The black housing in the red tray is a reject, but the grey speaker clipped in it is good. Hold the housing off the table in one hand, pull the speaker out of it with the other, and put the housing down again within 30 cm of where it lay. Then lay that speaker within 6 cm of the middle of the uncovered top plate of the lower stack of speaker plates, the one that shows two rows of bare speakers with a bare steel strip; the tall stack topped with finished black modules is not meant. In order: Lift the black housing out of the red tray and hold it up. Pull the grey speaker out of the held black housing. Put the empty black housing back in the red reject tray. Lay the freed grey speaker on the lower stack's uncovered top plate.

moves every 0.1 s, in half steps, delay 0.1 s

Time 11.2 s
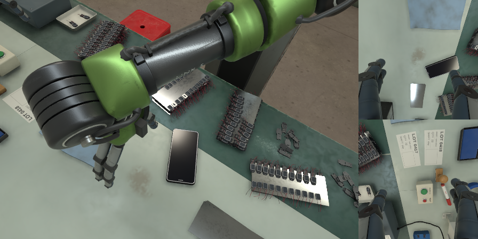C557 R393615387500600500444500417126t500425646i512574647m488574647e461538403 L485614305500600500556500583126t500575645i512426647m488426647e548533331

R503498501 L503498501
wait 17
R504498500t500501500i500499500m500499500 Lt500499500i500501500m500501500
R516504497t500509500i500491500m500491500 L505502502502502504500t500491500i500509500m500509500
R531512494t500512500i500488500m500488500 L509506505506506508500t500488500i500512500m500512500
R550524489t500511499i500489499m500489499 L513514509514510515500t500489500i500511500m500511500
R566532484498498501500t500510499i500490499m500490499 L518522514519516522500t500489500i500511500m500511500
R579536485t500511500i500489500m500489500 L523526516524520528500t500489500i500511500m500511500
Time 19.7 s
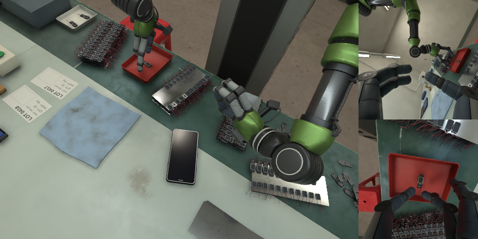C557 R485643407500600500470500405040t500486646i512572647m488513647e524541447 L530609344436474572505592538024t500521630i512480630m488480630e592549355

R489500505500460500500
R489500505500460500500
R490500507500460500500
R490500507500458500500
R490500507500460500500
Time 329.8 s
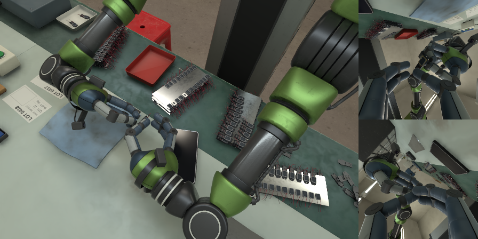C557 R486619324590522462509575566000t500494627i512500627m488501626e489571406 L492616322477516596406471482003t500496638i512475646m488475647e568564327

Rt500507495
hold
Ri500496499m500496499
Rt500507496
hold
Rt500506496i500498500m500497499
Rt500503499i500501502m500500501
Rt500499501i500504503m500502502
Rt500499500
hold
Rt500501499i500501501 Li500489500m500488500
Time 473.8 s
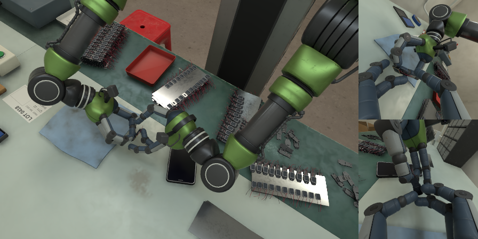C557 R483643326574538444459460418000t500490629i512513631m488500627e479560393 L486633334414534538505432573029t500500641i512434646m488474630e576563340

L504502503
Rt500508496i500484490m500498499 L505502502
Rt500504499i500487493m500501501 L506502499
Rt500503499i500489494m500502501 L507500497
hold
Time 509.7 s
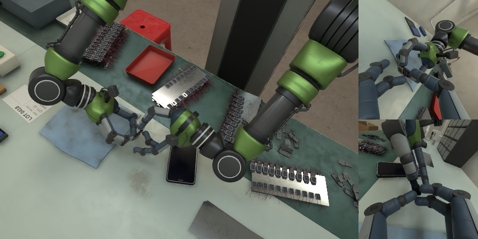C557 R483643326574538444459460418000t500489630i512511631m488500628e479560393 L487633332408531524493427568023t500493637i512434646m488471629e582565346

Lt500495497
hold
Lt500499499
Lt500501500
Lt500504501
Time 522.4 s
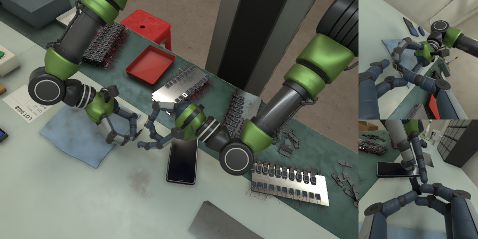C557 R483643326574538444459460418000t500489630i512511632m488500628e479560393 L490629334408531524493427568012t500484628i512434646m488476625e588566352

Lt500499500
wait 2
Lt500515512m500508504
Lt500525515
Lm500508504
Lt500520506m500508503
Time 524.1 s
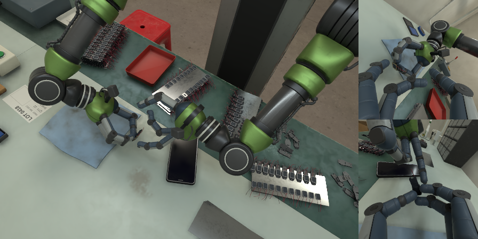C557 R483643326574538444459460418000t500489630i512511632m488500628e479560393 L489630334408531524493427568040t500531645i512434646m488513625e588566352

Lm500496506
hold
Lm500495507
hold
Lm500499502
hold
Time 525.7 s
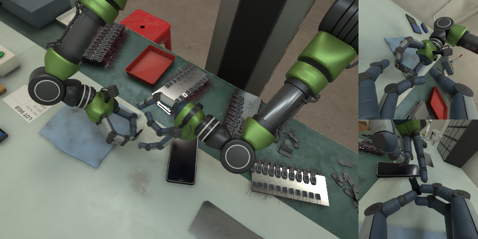C557 R483643326574538444459460418000t500489631i512510631m488500628e479560393 L490630333412541524487430570043t500531645i512434646m488508633e591566354

L502500495492502475500
L502498495492502475500
L502498495493502477500
L502500495493502477500
L502500495493502477500
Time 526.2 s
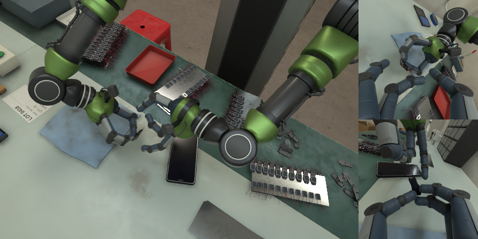C557 R483643326574538444459460418000t500489631i512510631m488500628e479560393 L490630332421556523476437574043t500531645i512434646m488508633e593566357

L502500495492502475500
L502500495492502475500
L502500495492504475500
L502500495492504475500
L502500495492502475500
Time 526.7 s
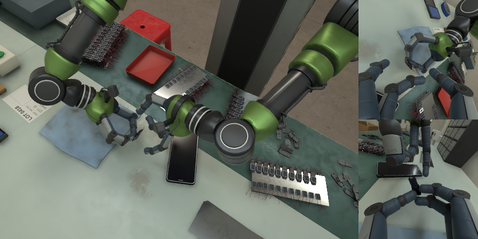C557 R483643326574538444459460418000t500489631i512510631m488500628e479560393 L490631331432570521468445577043t500531645i512434646m488508633e594566357

L500498496491502476500
L500500496492502477500
L500500496493502477500
L502500495493502477500
L502500495492502475500
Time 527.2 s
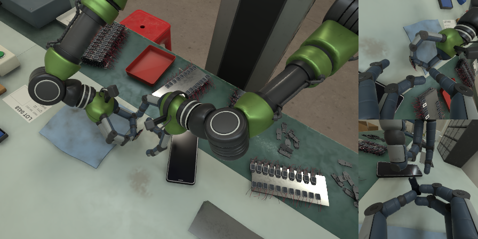C557 R483643326574538444459460418000t500489631i512510631m488500628e479560393 L491632329445581519461455580043t500531645i512434646m488508633e592566356

L502500495492504475500
L500500496492504475500
L500500496492504475500
L500500496492502475500
L500502496492502475500
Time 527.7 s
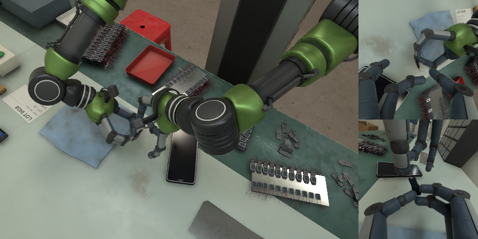C557 R483643326574538444459460418000t500489631i512510631m488500628e479560393 L491632328460590515456466583043t500531645i512434646m488508633e589566354

L499504494493502477500
L497506493493502481500
L497506495496502486500
hold
hold
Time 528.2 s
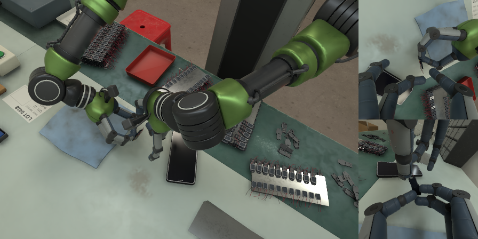C557 R483643326574538444459460418000t500489631i512510631m488500628e479560393 L491633327472595512453475585043t500531645i512434646m488508633e585566351

hold
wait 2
L503500501499502498500
L500500500
L500502500498504496500
L500502500497506495500
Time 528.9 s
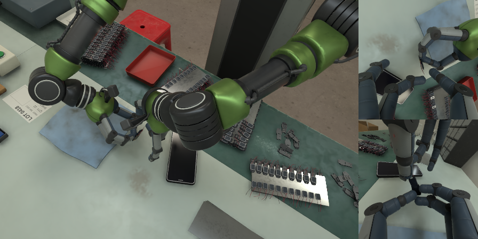C557 R483643326574538444459460418000t500489631i512510631m488500628e479560393 L491634327473595512453476585043t500531645i512434646m488508633e585566351

L502502499496506495500
L501502497496506495500
L499502498496506495500
L499502498497506495500
L500502500497506495500
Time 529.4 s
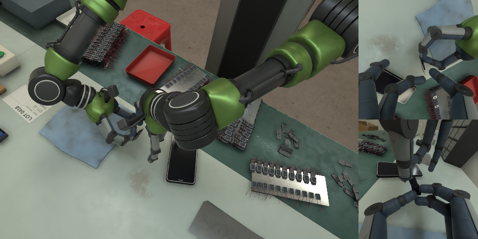C557 R483643326574538444459460418000t500489631i512510631m488500628e479560393 L490634326476597511456479587043t500531645i512434646m488508633e582565350

L502502499497506495500
L499502498497506495500
L499504498497506495500
L496506497
L495510498
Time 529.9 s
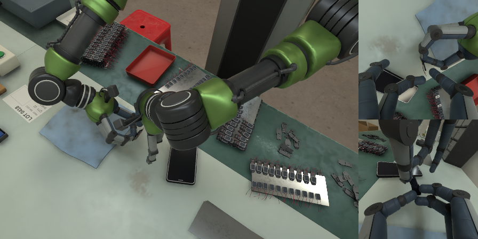C557 R483643326574538444459460418000t500489631i512510631m488500628e479560393 L490635326481598510459482589043t500531645i512434646m488508633e580565348

L495508498
L497504499
hold
hold
L498500501
L496500502
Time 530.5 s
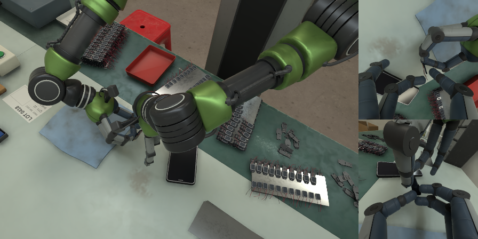C557 R483643326574538444459460418000t500489631i512510631m488500628e479560393 L489637325481598510459483590043t500531645i512434646m488508633e579565348

hold
hold
hold
hold
Lt500491500
hold
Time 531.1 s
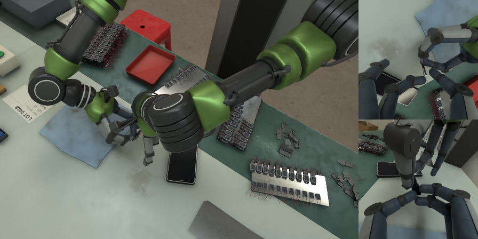C557 R483643326574538444459460418000t500489631i512510631m488500628e479560393 L489637325481598510459483590041t500529645i512434646m488508633e578565347

hold
hold
Lt500497500m500501500
Lt500496500
Lt500495500m500502499
Lt500495499
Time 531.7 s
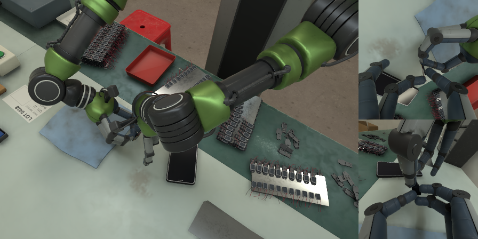C557 R483643326574538444459460418000t500489631i512510631m488500628e479560393 L489637325481598510459483590035t500523646i512434646m488508633e578565347

Lt500495499m500502498
Rt500508495 Lt500495498m500503497
Rt500507496 Lt500496498
Rt500509495i500490494m500499499
Rt500508495 Lt500497498
Rt500507496m500500499 Lt500498498m500502499
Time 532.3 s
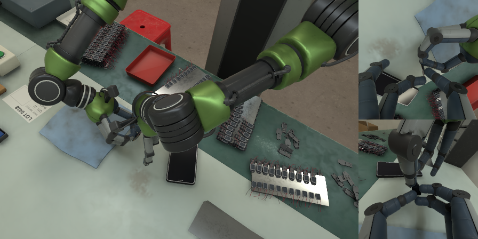C557 R483643326574538444459460418000t500489631i512510631m488500628e479560393 L489637325481598510459483590033t500522645i512434646m488509632e578565347

Rm500501500 Lm500501500
L502498499t500498499m500501501
L504498498t500497500m500501501
Lt500496502m500501501
L505500497
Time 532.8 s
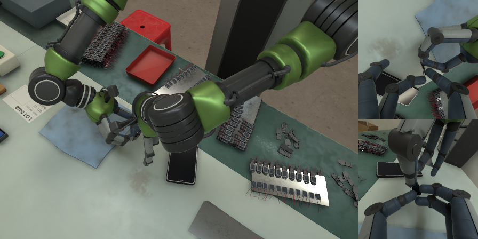C557 R483643326574538444459460418000t500489631i512510631m488501628e479560393 L489637325481598510459483590035t500523646i512434646m488508634e578565347

Lt500495501m500500499
Rt500508495m500498500 Lt500494500m500501498
Rt500510494i500489493m500497499 Lt500494498m500501496
Rt500511492i500488492m500497498 Lt500494496m500501496
Rt500512492i500486492m500497498 Lt500495494m500502496
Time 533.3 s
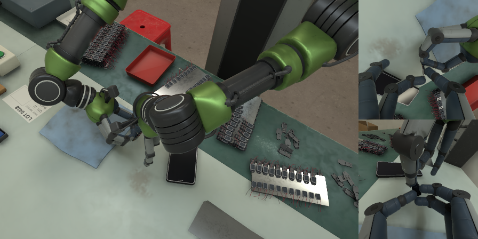C557 R483643326574538444459460418000t500489631i512511631m488499628e479560393 L489637325481598511459482590034t500522646i512434646m488507632e578565347

Rt500513491i500485491m500496498 L502500499t500496494m500503498
Rt500514490i500485490m500496497 Lm500504500
Rt500514491i500484490 Lt500496498m500504502
Lt500493501m500504502
Lt500489502m500503502
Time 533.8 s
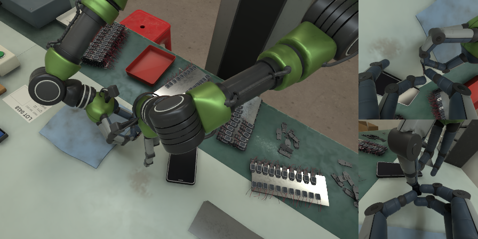C557 R483643326574538444459460418000t500489631i512511632m488498627e479560393 L489637325481598510459483590034t500523643i512434646m488509634e578565347

Rt500512492i500485490m500497498 Lm500501501
Rt500513491i500484490 Lt500490500m500501499
Rt500514491m500496498 Lm500501496
Lm500499496
Lm500499496
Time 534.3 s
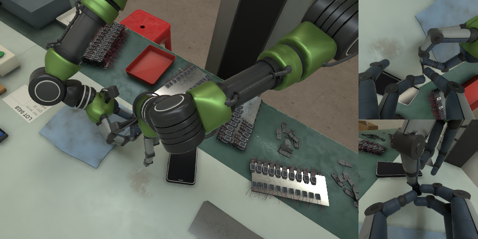C557 R483644326574538444459460418000t500490631i512511632m488498627e479560393 L489636325481598511459482590032t500520647i512434646m488506634e578565347

Lt500492498m500502495
Lm500505494
Lm500509494
Lm500511496
Ri500483489m500496497 Lm500510499
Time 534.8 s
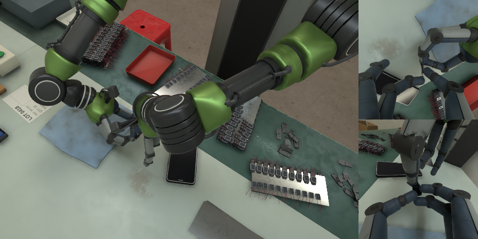C557 R483644326574538444459460418000t500490631i512511632m488498628e479560393 L489636325481598511459482590031t500519647i512434646m488508632e578565347

Lm500509499
Lm500508499
Lm500506497
Lm500503496
L504502498m500499496
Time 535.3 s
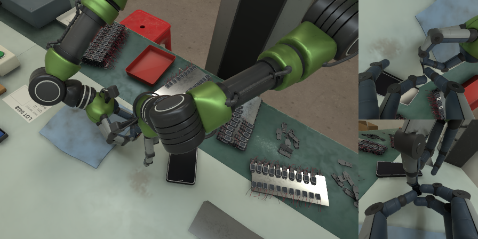C557 R483644326574538444459459418000t500490631i512511632m488498628e479560393 L489636325481598511460482590031t500521647i512434646m488511634e578565347

L505502497m500495498
Lm500495498
L508500498m500498497
Lm500502497
Lm500507497
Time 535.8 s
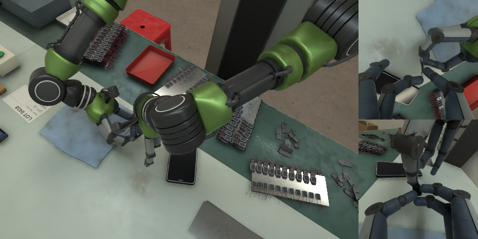C557 R483643326574538444459460418000t500490631i512511632m488498628e479560393 L489636325481598511459482590033t500519647i512434646m488503632e579565347

Lm500510499
Lm500509500
L504502498m500509500
Lm500510497
Lm500509495
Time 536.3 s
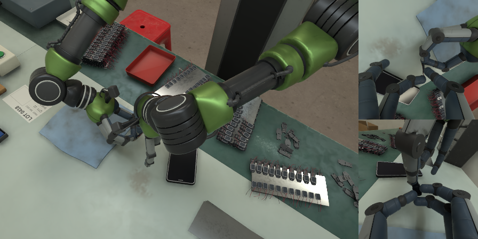C557 R483644326574538444459460418000t500490631i512511632m488498628e479560393 L490636325481598511459482590032t500521648i512434646m488510635e579565347

Lm500506492
Lm500500496
Lm500496497
Rt500513492i500482488 L505500497m500496498
L507500497m500498497
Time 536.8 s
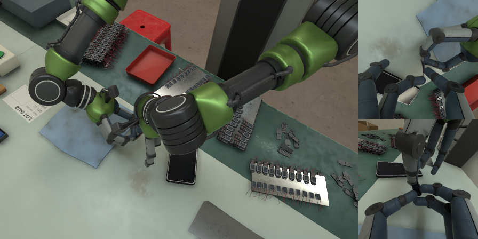C557 R483644326574538444459460418000t500490631i512511632m488498628e479560393 L490636325481598511459482590033t500520647i512434646m488506633e579565347

L506500495m500501497
Lm500505498
L505500497m500510498
Lm500509500
Lm500509500
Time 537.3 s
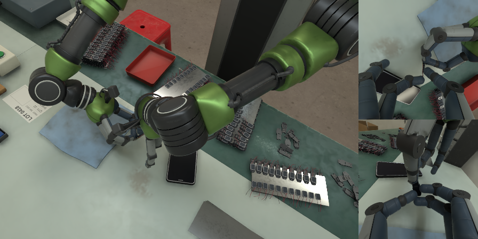C557 R483643326574538444459460418000t500490631i512511632m488498628e479560393 L490636324481598511459482590033t500520648i512434646m488507634e579565347

Lm500510498
Lm500510495
Lm500508491
Rt500515488i500486492 Lm500502495
Lt500482496m500497497
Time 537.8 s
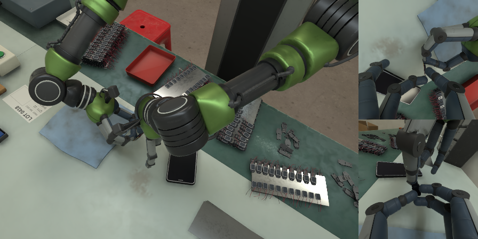C557 R483643326574538444459460418000t500490631i512510632m488498628e479560393 L490636324481598511459482590033t500523648i512434646m488511633e579565347

Lt500477494m500494498
Rt500512491i500487493m500497498 Lt500475492m500495498
Lt500474489m500500497
Rt500508495 Lt500497498m500504500
Rt500509494i500494497 Lt500505501
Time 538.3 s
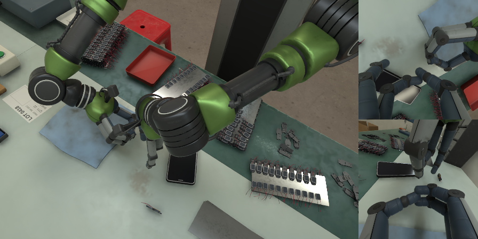C557 R483643326574538444459460418000t500496627i512502628m488499627e479560393 L490637324481598510459483590017t500502643i512434646m488502632e579565347

Lt500507502m500506500
Rt500510494m500495498 Lt500504501m500504500
Rt500509494m500496498 Lt500502501
Rt500507496i500496498m500498500
Rt500502499i500499500m500501502
Rt500499500i500501501m500503503
Rt500498500i500502501m500504502
hold
